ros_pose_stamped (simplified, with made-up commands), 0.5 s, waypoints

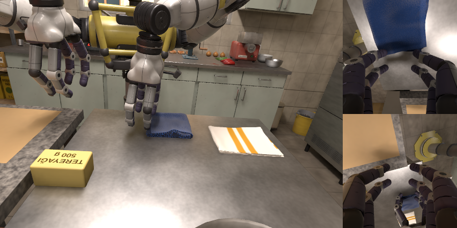R 659 -280 154, -12 7 -99, -90 41 14, 63, tips 29 -44 235, 29 44 235, -29 44 235, -29 -44 234. L 692 -29 46, -8 -4 -100, 93 -35 -6, 82, tips 29 54 235, 29 -53 235, -29 -54 235, -29 54 235. Camera 1391 -133 388, -87 27 -42, 26 96 9
right_pose: {position: {x: 0.6595, y: -0.2804, z: 0.1541}, orientation: {x: 0.538, y: -0.840, z: -0.062, w: 0.029}}
right_gripper: {position: 0.0627}
right_thumb: {thumb_x: 0.0295, thumb_y: -0.0440, thumb_z: 0.2346}
right_index: {index_x: 0.0295, index_y: 0.0443, index_z: 0.2346}
right_middle: {middle_x: -0.0295, middle_y: 0.0437, middle_z: 0.2346}
right_ring: {ring_x: -0.0295, ring_y: -0.0437, ring_z: 0.2343}
left_pose: {position: {x: 0.6918, y: -0.0287, z: 0.0461}, orientation: {x: -0.820, y: -0.570, z: 0.045, w: 0.005}}
left_gripper: {position: 0.0815}
left_thumb: {thumb_x: 0.0294, thumb_y: 0.0538, thumb_z: 0.2347}
left_index: {index_x: 0.0295, index_y: -0.0534, index_z: 0.2346}
left_middle: {middle_x: -0.0295, middle_y: -0.0538, middle_z: 0.2347}
left_ring: {ring_x: -0.0295, ring_y: 0.0538, ring_z: 0.2345}

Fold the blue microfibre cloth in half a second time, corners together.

right_pose: {position: {x: 0.6595, y: -0.2804, z: 0.1542}, orientation: {x: 0.538, y: -0.840, z: -0.062, w: 0.029}}
right_gripper: {position: 0.0628}
right_thumb: {thumb_x: 0.0295, thumb_y: -0.0442, thumb_z: 0.2350}
right_index: {index_x: 0.0295, index_y: 0.0442, index_z: 0.2346}
right_middle: {middle_x: -0.0295, middle_y: 0.0435, middle_z: 0.2346}
right_ring: {ring_x: -0.0295, ring_y: -0.0443, ring_z: 0.2347}
left_pose: {position: {x: 0.6923, y: -0.0293, z: 0.0323}, orientation: {x: -0.820, y: -0.570, z: 0.044, w: 0.004}}
left_gripper: {position: 0.0830}
left_thumb: {thumb_x: 0.0294, thumb_y: 0.0536, thumb_z: 0.2347}
left_index: {index_x: 0.0295, index_y: -0.0538, index_z: 0.2346}
left_middle: {middle_x: -0.0295, middle_y: -0.0542, middle_z: 0.2347}
left_ring: {ring_x: -0.0295, ring_y: 0.0543, ring_z: 0.2346}
